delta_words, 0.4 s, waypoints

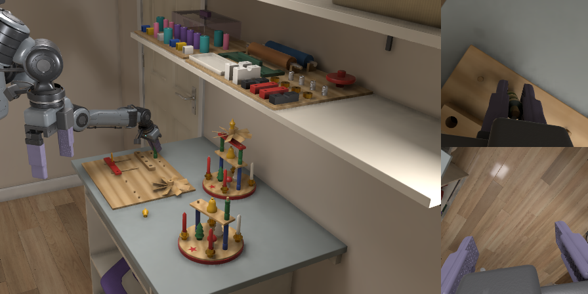R -322 460 932, 0 100 0, -23 0 -97, 94. L -261 984 2165, 27 90 35, 79 0 -62, 17. Base. Camera 1043, 2 41 91, 100 -4 0

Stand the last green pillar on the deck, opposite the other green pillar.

R right 0 L up 18 near 1 close 4 B500500500
